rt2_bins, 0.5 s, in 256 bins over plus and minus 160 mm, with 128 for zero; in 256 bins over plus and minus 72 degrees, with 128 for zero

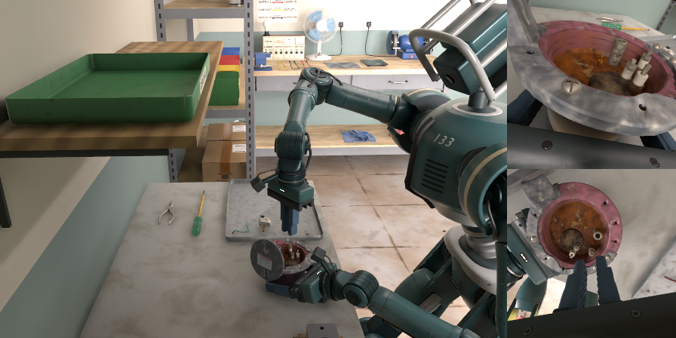R 437 3 140, 0 1 -100, 58 -81 -1, 13. L 449 35 24, 70 -65 -29, -68 -74 2, 99. Base. Camera 568 956 703, -4 -92 -39, -100 5 -1

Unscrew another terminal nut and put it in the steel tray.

0 129 130 108 128 128 128 224 128 128 128 128 128 128 49 128 128 128
